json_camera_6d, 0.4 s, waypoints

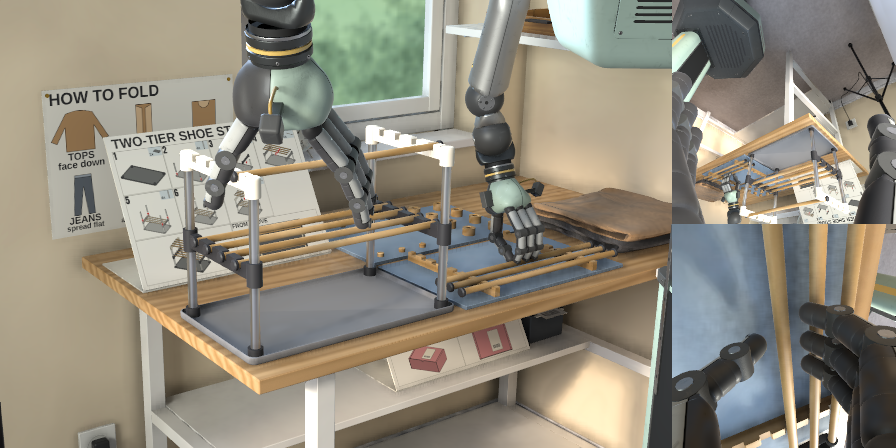R 352 58 1981, 21 98 -2, 54 -13 -83, 25, tips 0 -23 145, 23 20 147, 0 20 147, -23 20 147. L -45 -25 990, 3 85 53, -99 -5 14, 126, tips 0 76 145, 23 -74 147, 0 -74 147, -23 -74 147. Base. Camera 666, 1 -96 -29
{"right": {"position": [0.352, 0.058, 1.981], "rotation": [0.819, -0.161, 0.551, 0.535, -0.134, -0.834], "gripper": 0.025, "thumb": [0.000, -0.023, 0.145], "index": [0.023, 0.020, 0.147], "middle": [0.000, 0.020, 0.147], "ring": [-0.023, 0.020, 0.147]}, "left": {"position": [-0.045, -0.025, 0.990], "rotation": [-0.140, 0.525, -0.840, -0.990, -0.047, 0.136], "gripper": 0.126, "thumb": [0.000, 0.076, 0.145], "index": [0.023, -0.074, 0.147], "middle": [0.000, -0.074, 0.147], "ring": [-0.023, -0.074, 0.147]}, "base": [0.000, 0.000, 0.000]}

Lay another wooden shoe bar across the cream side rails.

{"right": {"position": [0.354, 0.066, 1.981], "rotation": [0.819, -0.161, 0.551, 0.535, -0.132, -0.834], "gripper": 0.012, "thumb": [0.000, -0.017, 0.145], "index": [0.023, 0.012, 0.147], "middle": [0.000, 0.012, 0.147], "ring": [-0.023, 0.012, 0.147]}, "left": {"position": [-0.045, -0.025, 0.990], "rotation": [-0.140, 0.525, -0.840, -0.990, -0.047, 0.135], "gripper": 0.126, "thumb": [0.000, 0.076, 0.145], "index": [0.023, -0.074, 0.147], "middle": [0.000, -0.074, 0.147], "ring": [-0.023, -0.074, 0.147]}, "base": [0.000, 0.000, 0.000]}
